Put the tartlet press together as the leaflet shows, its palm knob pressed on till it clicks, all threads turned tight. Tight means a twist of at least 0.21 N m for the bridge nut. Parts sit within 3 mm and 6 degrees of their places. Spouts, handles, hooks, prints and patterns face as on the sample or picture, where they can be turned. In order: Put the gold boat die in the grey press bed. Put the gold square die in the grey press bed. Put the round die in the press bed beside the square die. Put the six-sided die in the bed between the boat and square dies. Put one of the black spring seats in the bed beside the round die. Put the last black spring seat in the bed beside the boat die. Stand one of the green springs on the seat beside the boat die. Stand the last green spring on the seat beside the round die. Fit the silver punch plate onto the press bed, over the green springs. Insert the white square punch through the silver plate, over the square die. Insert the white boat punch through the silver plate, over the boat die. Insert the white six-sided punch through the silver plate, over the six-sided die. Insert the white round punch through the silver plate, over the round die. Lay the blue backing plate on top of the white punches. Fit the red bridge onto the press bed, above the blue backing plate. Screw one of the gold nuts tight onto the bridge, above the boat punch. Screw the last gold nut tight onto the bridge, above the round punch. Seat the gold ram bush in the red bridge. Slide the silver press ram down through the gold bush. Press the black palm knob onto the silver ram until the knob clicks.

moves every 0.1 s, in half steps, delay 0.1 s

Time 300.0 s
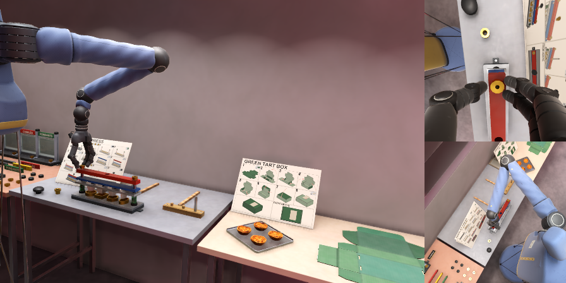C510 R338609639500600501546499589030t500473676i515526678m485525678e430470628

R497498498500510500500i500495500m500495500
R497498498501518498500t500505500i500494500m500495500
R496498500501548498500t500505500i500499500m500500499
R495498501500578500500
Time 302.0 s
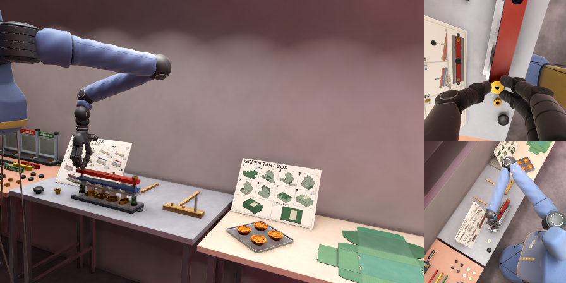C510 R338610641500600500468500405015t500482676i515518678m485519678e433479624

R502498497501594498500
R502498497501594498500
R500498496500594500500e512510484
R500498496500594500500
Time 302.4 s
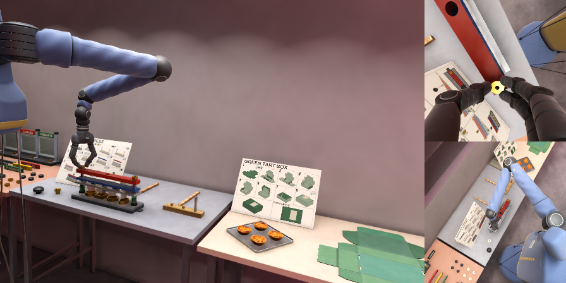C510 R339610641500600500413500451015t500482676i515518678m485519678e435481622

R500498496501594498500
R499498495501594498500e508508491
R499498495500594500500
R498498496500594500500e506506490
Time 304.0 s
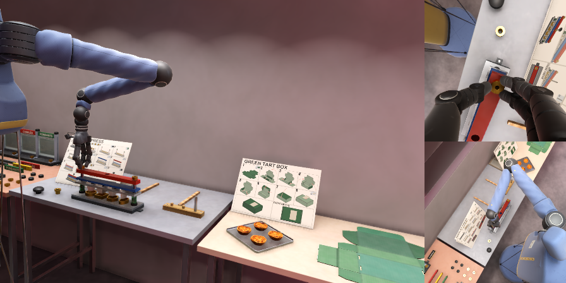C510 R338610639500600501509499600015t500482676i515518678m485518678e436487620

R498498496500496500500t500499500i500501500m500501500
R498498496500494500500t500497500i500502500m500502500
R498498499500484500500t500496500i500503500m500503500
R498498499500472500500t500494500i500505500m500505500e503494495
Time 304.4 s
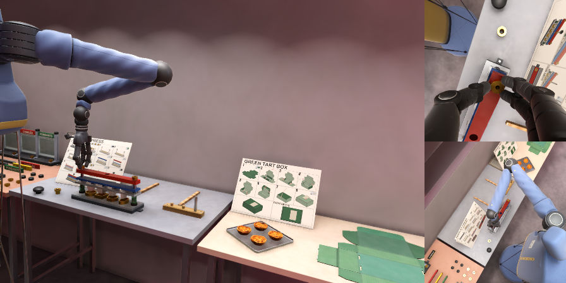C510 R338610639500600501505499600019t500480676i515521679m485521678e436487620

R498498499500446500500i500506499m500506499
R500498500498420499500t500496500i500504499m500504499
R503498499498410499500i500501500m500501500e505490496
R500496500500408500500
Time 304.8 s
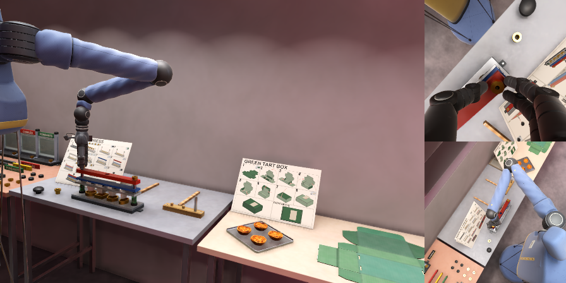C510 R338610639500600500458500591030t500474676i515526678m485526677e436486620

R500496500500406500500
R501496503500406500500e506490494
R501498503500408500500
R497498501500408500500e501490498
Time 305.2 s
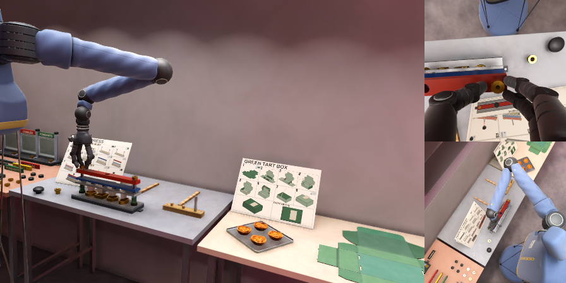C510 R339610640500600500409500541030t500473676i515526678m485526678e436484620

R497498501500406500500
R496496502500406500500
R497498501500408500500e501492498
R496498502501408498500
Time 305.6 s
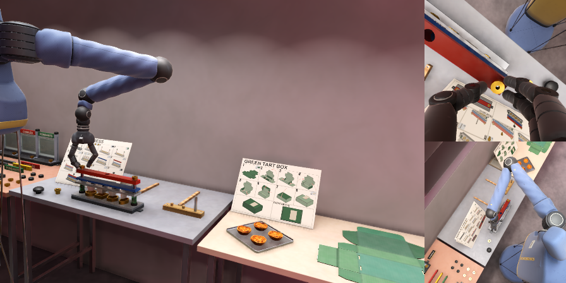C510 R339610641500600500404500472030t500473676i515526678m485526678e435482621

R496498502500408500500
R495496501500408500500e501492498
R495496501500408500500
R493498500500406500500e496492502
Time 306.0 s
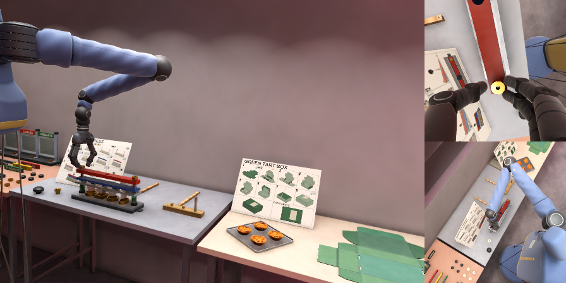C510 R339610641500600501445501416030t500473676i515526678m485526678e434480623

R494498499500406500500
R494498499500408500500e499488502
R495498497500408500500
R494496499500404500500
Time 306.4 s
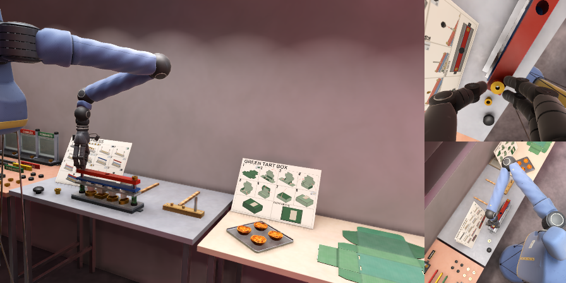C510 R338610642500600500514500401030t500473676i515526678m485526678e433478625

R493498496500402500500
R493498496500404500500e499490502
R496498495500404500500e499484502
R496496495500406500500
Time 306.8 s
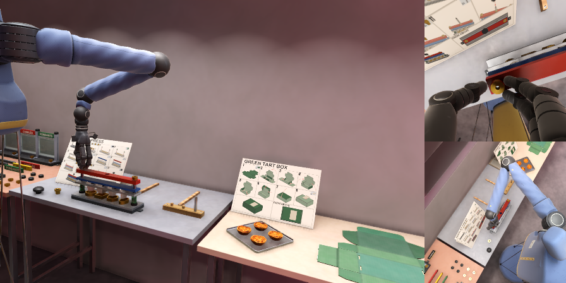C510 R337610641500600500577500436030t500473676i515526678m485526678e432476626

R496496495500406500500
R497498494500408500500
R497498494500408500500
R498498496500408500500
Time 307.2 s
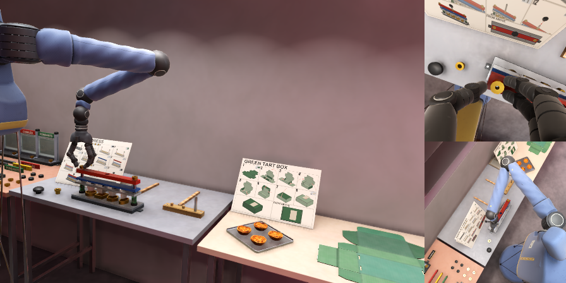C510 R337610640500600501600500502030t500473676i515526678m485526678e431475627

R498498496500408500500
R499498495500408500500
R500496496500406500500e496476507
R500496496501414498500
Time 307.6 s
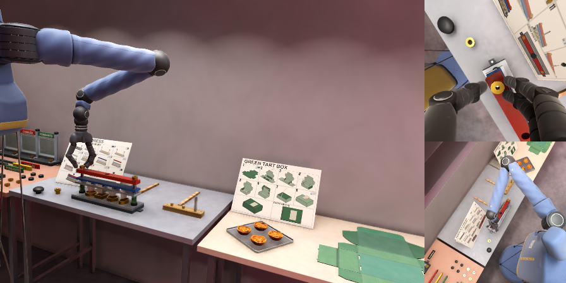C510 R337610640500600501580500560030t500473676i515526678m485526678e431475627

R498496499500448500500
R499500497498482499500
R498498499
R497498498500500500500
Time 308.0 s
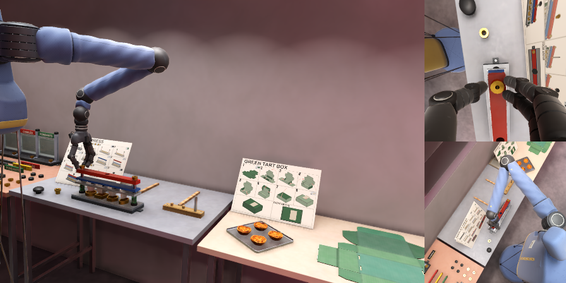C510 R337610639500600500548500588030t500473676i515526678m485525678e430471628

hold
hold
R498496499500502500500t500503500i500495500m500496500
R498498499500504500500t500504500m500495500
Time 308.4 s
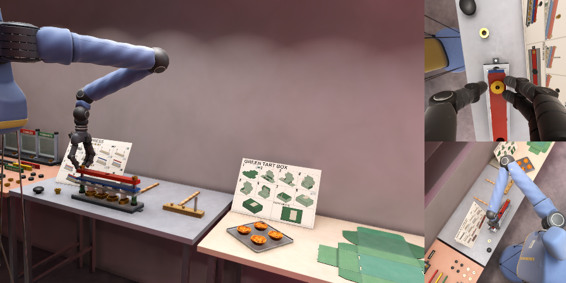C510 R337610639500600500548500588030t500473676i515526678m485525678e430471628

R497498498500508500500i500494500m500495500
R497498498501518498500t500504501i500494500m500495500
R496498500501548498500t500504501i500499500m500499500
R493498500500578500500t500504500m500501499e506508494
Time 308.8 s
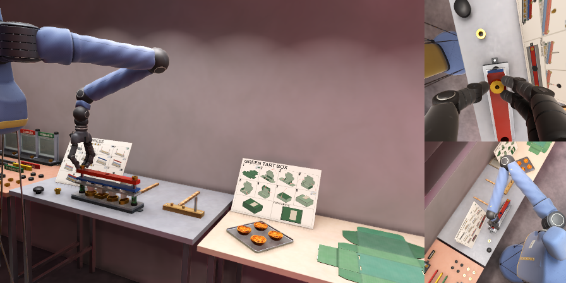C510 R337610640501600501559499581020t500478677i515520679m485521678e430471628

R495496501500592500500t500506500m500501500
R496496502500594500500t500501499i500498499m500499499
R496496502502594501500t500506498i500493498m500494499
R498498503503594499500t500511495i500489496m500490497
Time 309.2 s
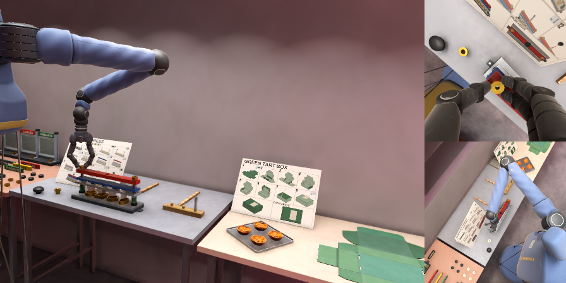C510 R337610640500600500597500525019t500480677i515521678m485522678e430474628

R499498502501594498500t500514494i500488496m500488496e504500498
R497496501500594500500
R496496502500594500500m500490497
R499496502500594500500t500513495e511512485
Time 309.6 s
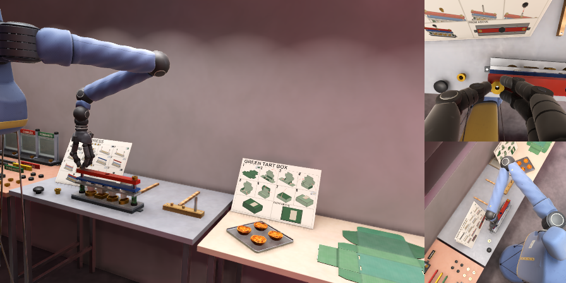C510 R337610641500600500593500463015t500482676i515518678m485520678e431475627

R500496500500594500500
R500496500501594498500e511506490
R500498500501596498500
R500498500502594501500e510508483
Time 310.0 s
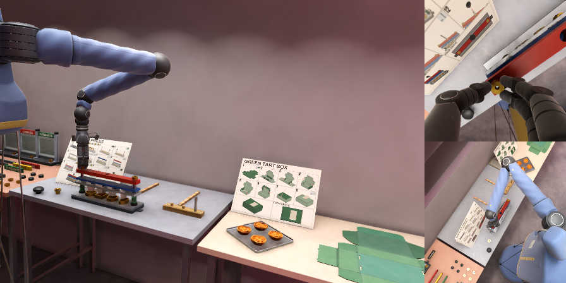C510 R338610641500600500537500407015t500482676i515518678m485520678e432477626

R500496500502594501500
R501496498500594500500
R501496498500594500500e508508486
R499498497501594498500
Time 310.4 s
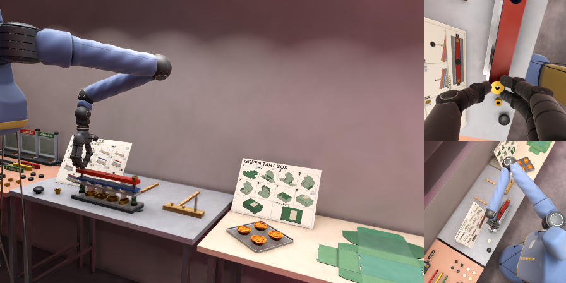C510 R338610641500600500466500406015t500482676i515518678m485520678e434480623

R499496497501594498500
R499496497500594500500e509508484
R499498497500594500500
R499498497501594498500e512508488
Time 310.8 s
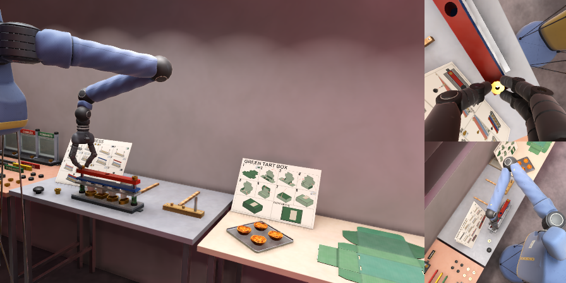C510 R339610641500600500417500444015t500482676i515518678m485520678e435481622

R498496496501594498500
R498496496501594498500e511506490
R498498496502594501500
R498498496502594501500e508508486
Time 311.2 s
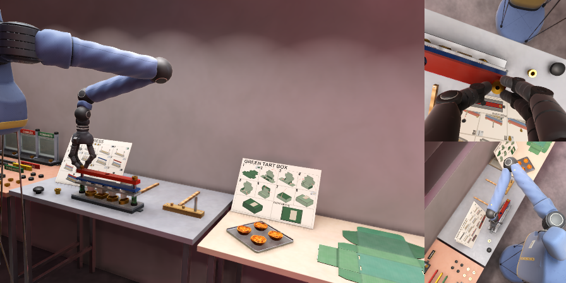C510 R339610640500600500401500512015t500482676i515518678m485520678e435483621

R497496498500594500500
R495496497500596500500
R495498497501596498500e503506495
R495498497501594498500
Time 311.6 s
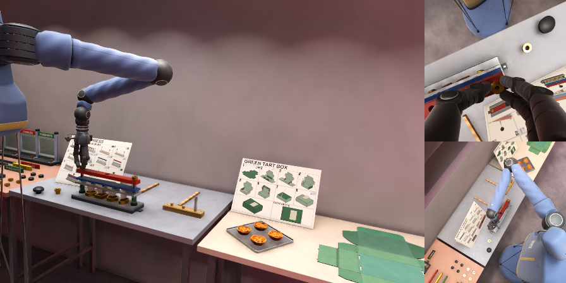C510 R338610639500600501441499581015t500482676i515518678m485520678e436486620

R494498499500594500500
R494496499500592500500e508508491
R497498498500562500500
hold
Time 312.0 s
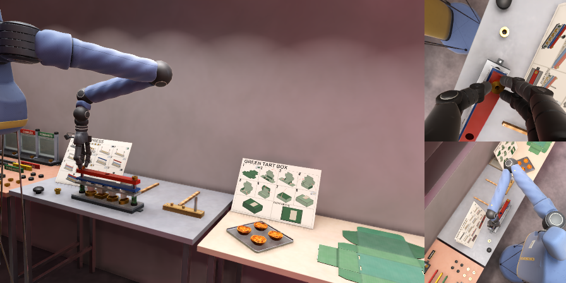C510 R338610639500600500505500600015t500482676i515518678m485520678e436487620

hold
Rt500511496i500492497m500491497
R498496499500498500500t500505498i500497499m500496499
R498496499500496500500t500499500i500501500m500501500
R498498499501492498500t500498500i500502500m500502500
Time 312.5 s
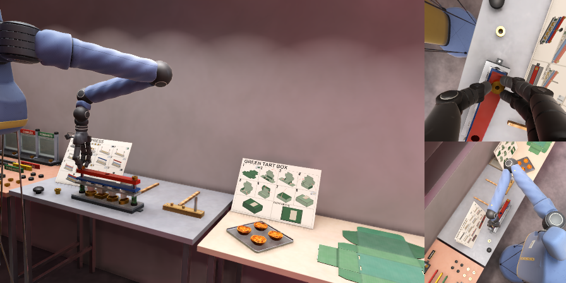C510 R338610639500600500509500600015t500482676i515518678m485520678e436487620

R499498497501484498500t500497500i500503500m500503500
R499498497500472500500t500496500i500504500m500504500
R501498498500446500500t500494500i500506500m500506500e507490492
R501498498500420500500i500505500m500503500
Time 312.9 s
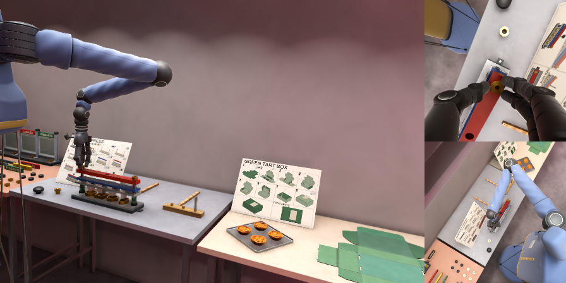C510 R338610639500600501496499600022t500478677i515522678m485523678e436487620

R500496500500408500500i500503500
R500496500498406499500e506496494
R501498503498406499500e504490498
R500498504500406500500
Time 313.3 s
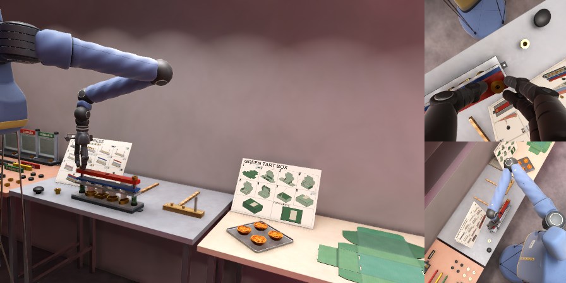C510 R339610639500600501443499582030t500473677i515526678m485526678e436485620

R498496503500406500500e505490496
R497498501500406500500
R496498502500408500500e503490499
R497498501500408500500
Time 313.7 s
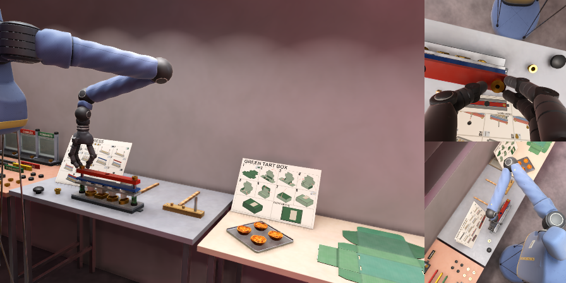C510 R339610641500600500401500515031t500473677i515526678m485526678e436483621

R496496502501406498500
R495496501501406498500e501490503
R495498501500406500500
R495498501500406500500e501492498
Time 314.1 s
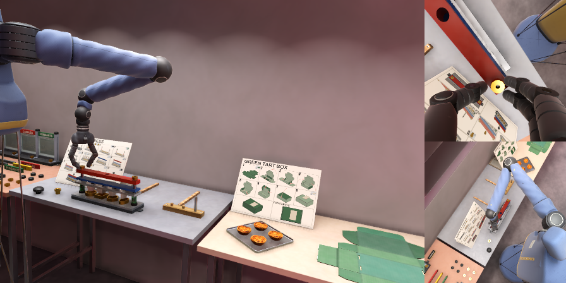C510 R339610641500600501411501454031t500473677i515526678m485526678e435481623

R494498499500406500500
R494496499500406500500e497490501
R494498499498406499500
R494498499500408500500
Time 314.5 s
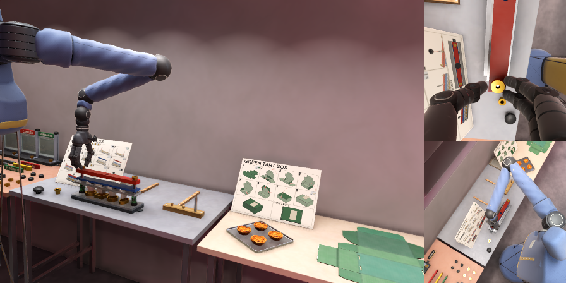C510 R338610642500600501472501404031t500473677i515526678m485526678e433479624

R495498497500408500500e500490500
R495496497500406500500
R493496496500406500500
R494498494500406500500e501494498
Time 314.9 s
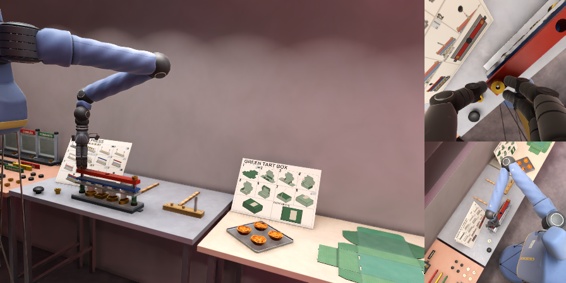C510 R337610642500600500534500406031t500473677i515526678m485526678e432477626

R496498495500406500500e500488500
R496496495500406500500
R496496495500408500500
R497498494500408500500
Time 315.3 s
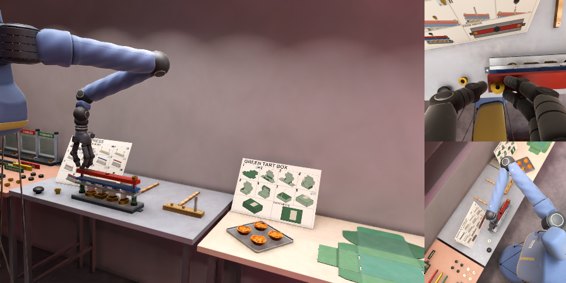C510 R337610641500600500592500460031t500473677i515526678m485526678e431475627

R499498495500406500500
R499498495500406500500e503484499
R500498496500406500500
R499498497501406498500
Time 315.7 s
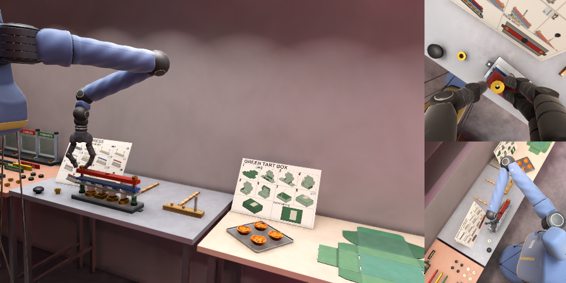C510 R337610640500600501598500521031t500473677i515526678m485526678e431474628

R500498496500418500500
R499496497500454500500e506492494
hold
hold
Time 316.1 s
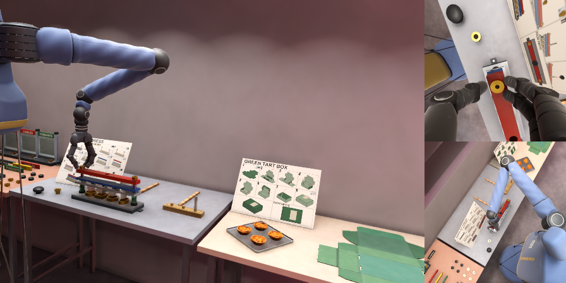C510 R337610639500600501565500576031t500473677i515526678m485526678e430472628

hold
Rt500505500i500495500m500495500
hold
Rt500505500i500495500m500495500
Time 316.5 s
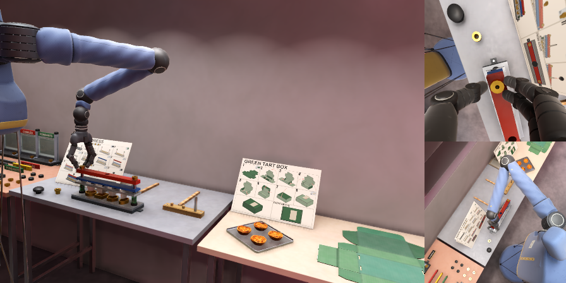C510 R337610639500600501565499576029t500474677i515525678m485525678e430472628

Rt500505500i500495500m500495500
Rt500505500i500495500m500495500
Rt500505500i500500499m500495500
Rt500508497i500493498m500494498
Rt500519491i500484494m500485494
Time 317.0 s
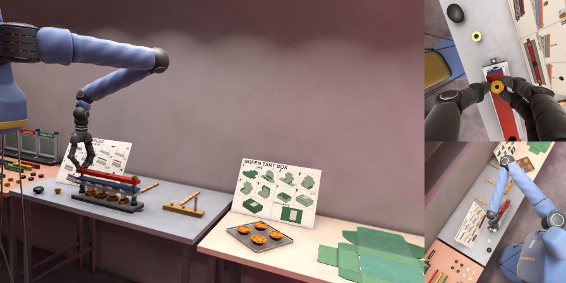C510 R337610639500600501565499576017t500481677i515521678m485519679e430471628

Rt500523489i500480493m500482492
Rt500523489i500480492m500481492
R497496498500506500500
R496496500500522500500
R496498500500544500500
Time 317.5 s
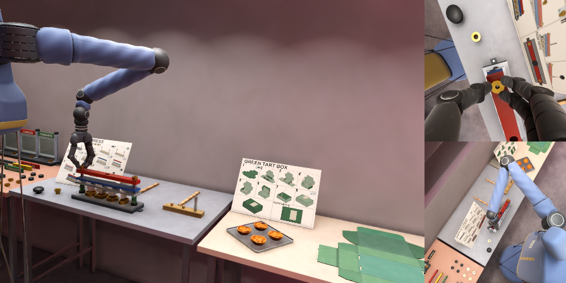C510 R337610639500600501568500573013t500483676i515519678m485518678e430472628

R496496500500568500500
R495496501501586498500t500525487i500478491m500479491
R495498501501592498500t500528485i500476490m500477490
R496498502500594500500t500531483i500474488m500475488e507504492
